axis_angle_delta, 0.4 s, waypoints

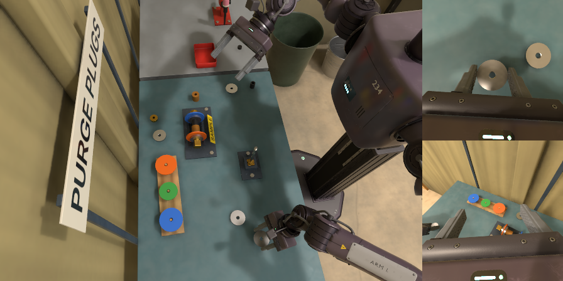R 475 -141 1233, 73 42 -54, 49 -87 -1, 95. L 413 287 845, 47 7 -88, 15 -99 0, 53. Base. Camera 615 379 1819, -9 -44 -89, -99 16 1

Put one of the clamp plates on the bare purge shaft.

right position: 7.7 3.5 -12.1; rotation: -0.36 0.82 -0.44 9.2
left position: -0.7 -7.8 8.2; rotation: -0.01 0.00 -1.00 14.5; gripper: 4.3
base: 0.0 0.0 0.0
